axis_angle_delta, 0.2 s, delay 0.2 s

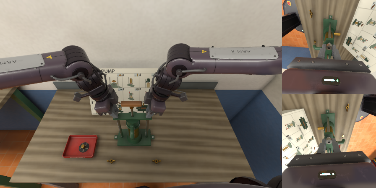R 436 -106 273, 4 26 -97, -98 18 0, 21. L 462 36 273, -5 -26 -97, 98 -18 0, 21. Base. Head -10 50. Camera 132 -15 777, 63 -12 -77, -18 -98 0

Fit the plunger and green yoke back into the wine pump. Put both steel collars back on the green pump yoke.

right position: 0.0 0.0 -1.1; gripper: 1.9
left position: 0.0 0.0 -1.1; rotation: -0.02 -1.00 0.02 0.2; gripper: 1.9
base: 0.0 0.0 0.0
